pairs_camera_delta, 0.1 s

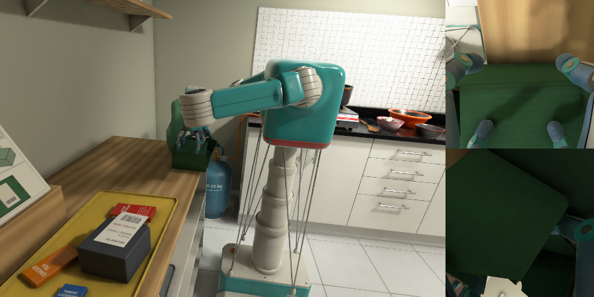R -116 -12 1253, -11 86 -49, 99 10 -4, 126, tips 0 -101 103, 34 0 122, 0 98 107, -64 0 123. L -137 -10 1036, -14 92 37, -79 12 -61, 88, tips 0 52 123, 52 0 123, 0 -50 124, -51 0 123. Base. Camera 1303, 7 -93 -37

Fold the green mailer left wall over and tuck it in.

R: position x=+0 y=+11 z=+3 rotation rx=-0.6 ry=+0.0 rz=-0.5 thumb thumb_x=+0 thumb_y=+3 thumb_z=+2 index index_x=+17 index_y=+0 index_z=+0 middle middle_x=+0 middle_y=-2 middle_z=+2 ring ring_x=-1 ring_y=+0 ring_z=+0 | L: position x=-4 y=+0 z=-1 grip=+2 index index_x=+0 index_y=+0 index_z=+0 middle middle_x=+0 middle_y=-2 middle_z=+0 ring ring_x=+0 ring_y=+0 ring_z=+0 | base forward=+0 left=+0 turn_left=+0.0
